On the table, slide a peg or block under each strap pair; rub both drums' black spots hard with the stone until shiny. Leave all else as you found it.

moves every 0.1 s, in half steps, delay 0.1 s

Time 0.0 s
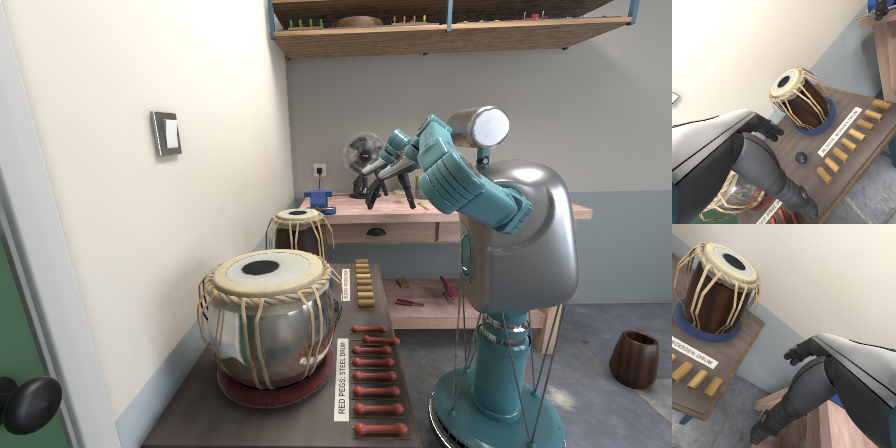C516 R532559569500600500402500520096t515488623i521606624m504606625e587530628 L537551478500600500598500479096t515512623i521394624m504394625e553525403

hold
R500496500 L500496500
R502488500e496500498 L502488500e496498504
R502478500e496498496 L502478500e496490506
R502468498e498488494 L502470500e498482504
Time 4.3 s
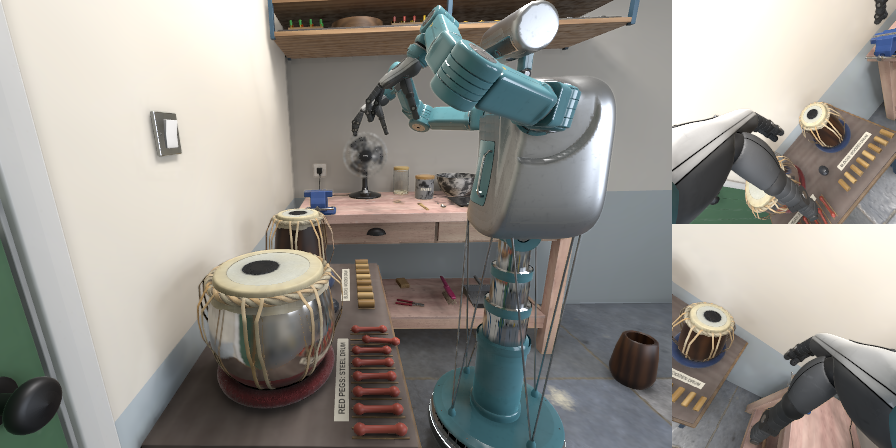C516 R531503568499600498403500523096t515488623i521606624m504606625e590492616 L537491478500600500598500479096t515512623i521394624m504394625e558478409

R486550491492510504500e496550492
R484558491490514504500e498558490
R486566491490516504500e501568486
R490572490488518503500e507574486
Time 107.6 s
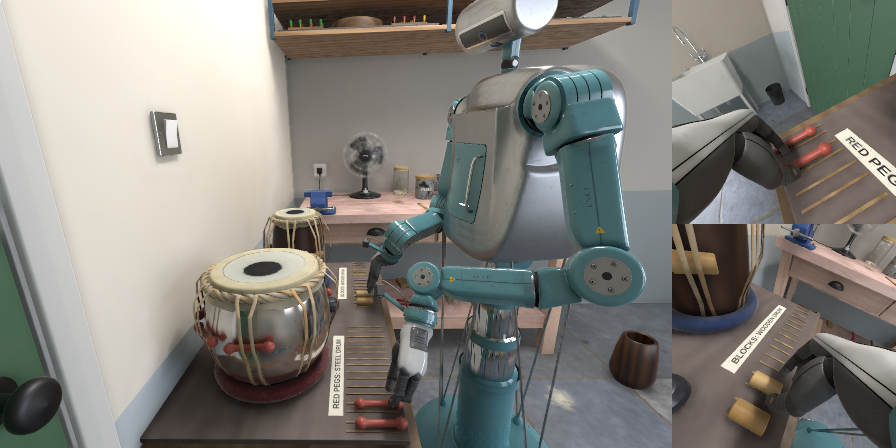C516 R523621487465593485504517599019t515524624i515571626m506543574e590565519 L523622379466594504502496600010t515471625i515435625m506456574e605560374

R502524500e496500501 L500522500
R500512500 L500512500
R500504500
hold
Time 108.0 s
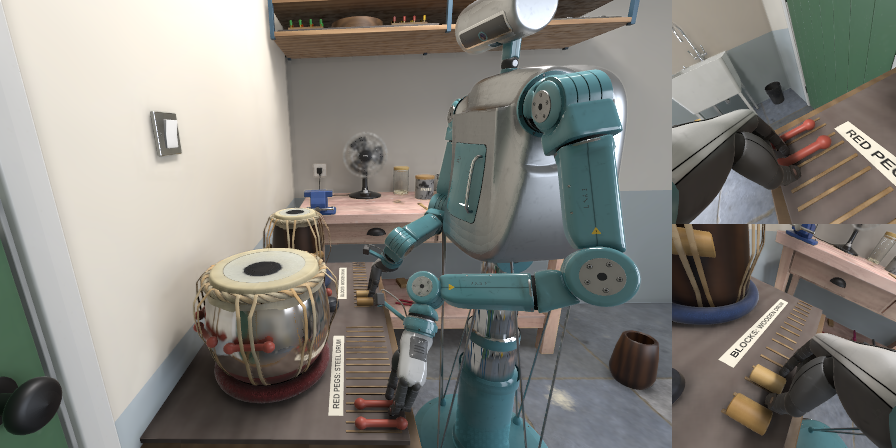C516 R523624487465593485503517598019t515524624i515571626m506543574e589565519 L523625379466594504502496600010t515471625i515435625m506456574e605560375

hold
Rt500505500i500494500 Lt500495500i500504501
hold
Rt500505500i500494500 Lt500495500i501505500
Rt500505500i500494500 Lt500495500i501507500
Rt500502499i500496499 Lt500495500i501507500
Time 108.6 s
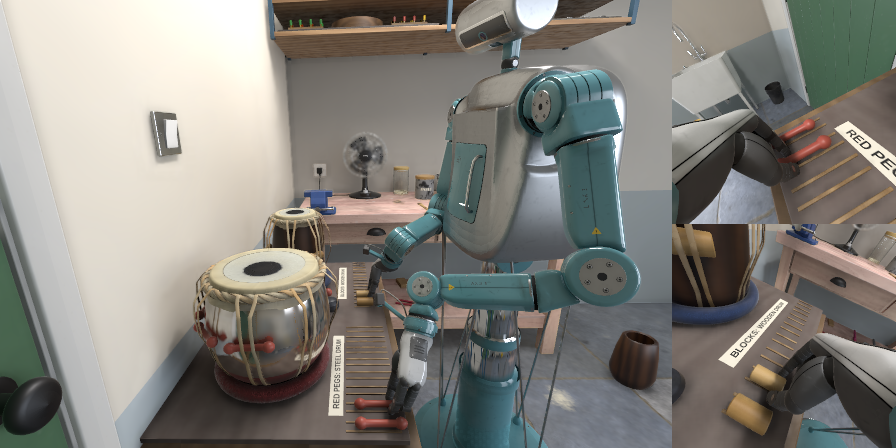C516 R523624487465593485503517598012t515528625i515566626m506543574e589565519 L523625379466594504502496600003t516466625i516439626m506456574e605560375

Rt500507498i501491497m500500499 Lt500499499i500503499
Rt501513496i502486495m500500497 Lt500493498i501508497m500500499
Rt501516495i502485495 Lt501487495i502513494m500500497
Rt501517495m500500497 Lt502483494i503516494
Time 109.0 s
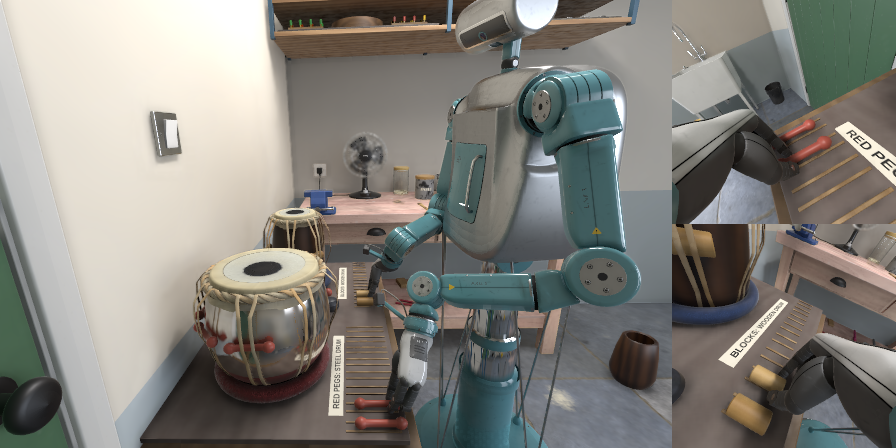C516 R523624487465593485503517598010t515528624i515563625m506543573e589565519 L523625379466594504502496600001t515466625i516442626m506456574e605560375

Rm500500497 Lt501486495i502513495m500500497
R500484500m500500497 L500486502t500492497i501509497m500500497
R500458502498502500500m500500497 L500460502t500494498i501507497m500500497
R499440512491506504500 L497438503508496502500m500500497e505490481
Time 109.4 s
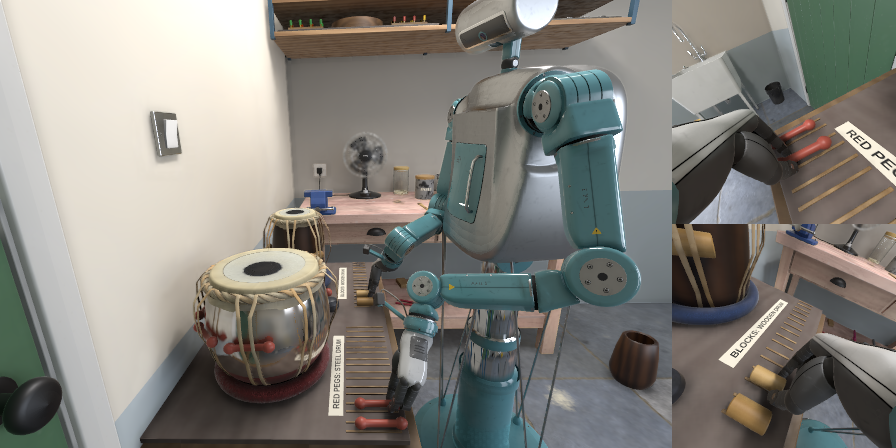C516 R523622487465593485504517598010t515529624i515563625m506544568e590565520 L523623379466594504502496600000t515464624i516442626m506456570e605560374

R501436529479512509500m500500497 L493432504521490507500t501493498i501507498m500500497
R502440540472516511500 L490434508530486512500m500500497
R499446545469518515500m500500497 L491440510534484513500
R495452544469520515500e534502546 L491446512534484513500m500500497
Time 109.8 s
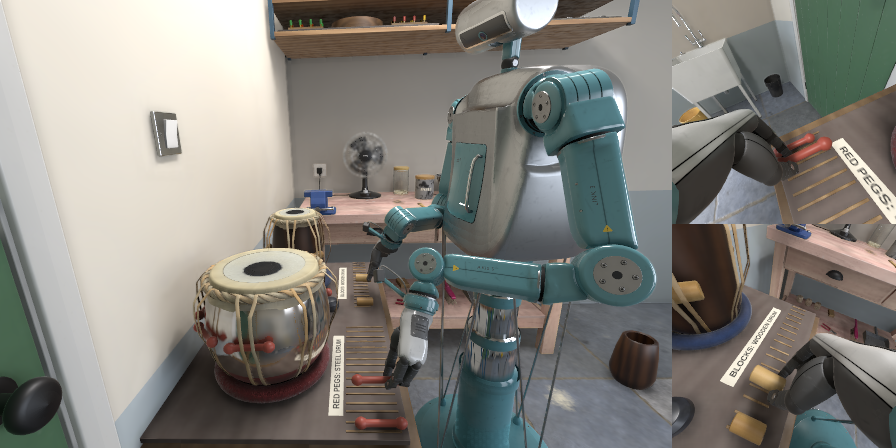C516 R523609493458587475511532594010t515529624i515563625m506544565e597566528 L521609381459590516496481598001t515465624i516442626m506456566e608558371

R492456546467520514500 L489450512534484513500
R491458545467520514500t502516495m500501499 L489452512534484513500e508500500
R489462545467520514500 L489456512536482513500e510500502
R487464544469520515500 L491460512536484513500
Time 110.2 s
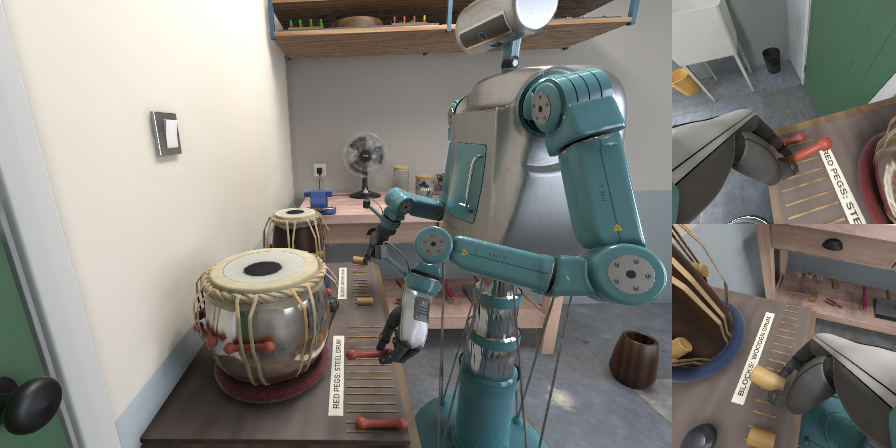C516 R521599502445574462519555581010t515529624i515563625m506544563e603566536 L519598384449580532488456589001t515465624i516442626m506456564e610558372

R485468544469520515500 L491464512534484513500
R480472545467518516500 L491466512534484513500
R478476544467518516500 L489470512534484513500
R476480545467520514500 L490474514534484513500
